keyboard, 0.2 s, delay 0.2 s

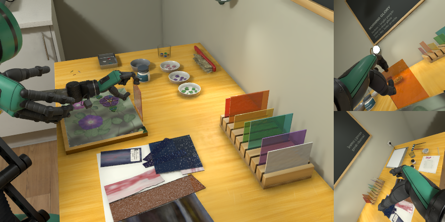R -238 363 620, 72 30 62, 57 25 -78, 96, tips 15 -12 123, 21 106 124, 4 106 125, -13 107 122, -28 104 102. L -141 687 1139, 76 59 27, -55 81 -21, 37, tips 16 -21 106, 17 -74 108, 3 -72 126, -10 -40 66, -21 -39 59. Camera 816, -1 57 82, 100 2 0

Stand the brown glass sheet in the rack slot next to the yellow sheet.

L> x1
